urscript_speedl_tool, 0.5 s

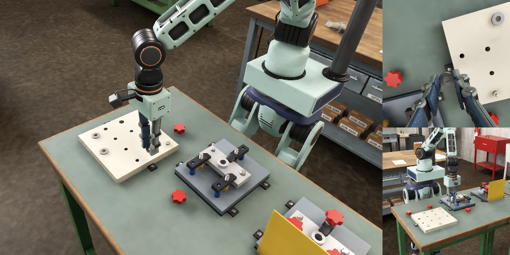R -74 574 599, -1 100 0, -67 0 74, 24. Base. Camera 1543, 4 65 76, 100 -7 0

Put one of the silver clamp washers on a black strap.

speedl(in_tool([-0.155, -0.141, -0.054, 0.00, 0.00, 0.00]), a=5)
rq_move(254)
set_base([0.000, 0.000, 0.000])
